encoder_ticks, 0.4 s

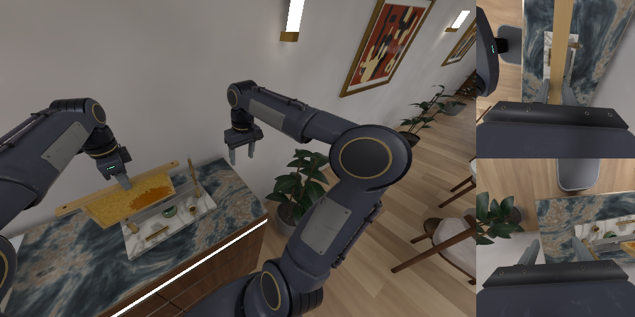R joints 14 7 22 83 -23 93 7, 412 -289 317, 0 0 -100, 0 100 0, 66. L joints -40 35 -25 61 -5 93 -65, 506 77 312, 0 0 -100, 99 10 0, 24. Torso joints 584. Base. Camera 45 -45 687, 65 -40 -65, -53 -85 0
2209,2130,2296,2994,1791,3104,2128,66,1588,2447,1765,2740,1989,3110,1305,24,584,0,0,2048

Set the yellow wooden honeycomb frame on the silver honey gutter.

2209,2130,2296,2994,1792,3104,2128,66,1576,2566,1772,2578,2031,3168,1347,12,584,0,0,2048
